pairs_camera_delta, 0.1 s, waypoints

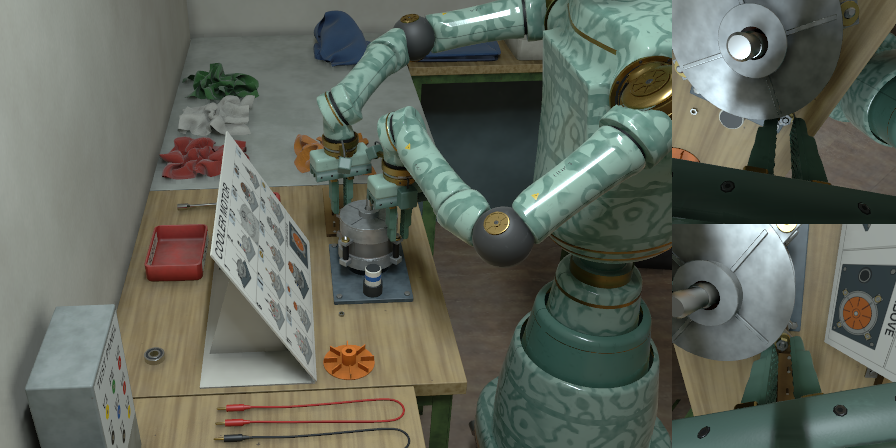R 11 -37 1621, 2 85 53, -95 18 -26, 14. L 116 16 1534, 0 84 54, 95 -17 26, 14. Base. Camera 946, -1 -85 -53

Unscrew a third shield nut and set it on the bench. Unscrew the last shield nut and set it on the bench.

R: position x=-3 y=+0 z=-1 rotation rx=-0.7 ry=-28.9 rz=-17.7 grip=-7 | L: position x=+3 y=-2 z=+1 rotation rx=-0.4 ry=-28.3 rz=-17.8 grip=-7 | base forward=+0 left=+0 turn_left=+0.0
